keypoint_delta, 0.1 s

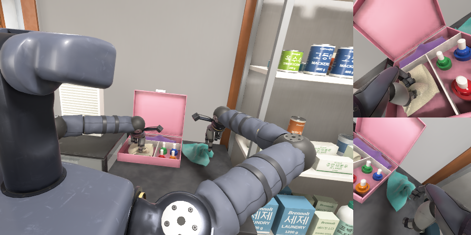R 192 413 829, 0 100 5, 7 -5 100, 52, tips 15 13 124, 24 80 125, 7 81 125, -10 40 66, -21 39 60. L -140 507 903, -1 100 7, 10 7 -99, 3, tips 15 -38 123, 24 -57 125, 5 -55 124, -10 -43 56, -22 -42 51. Base. Camera 545, 3 33 94, 100 -9 0

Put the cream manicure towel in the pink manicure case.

R500500500t500500500i500500500m500500500l500500500 L500503500500500505501501496t503477490i497511495m500511495r500500500l500500500 B500500500
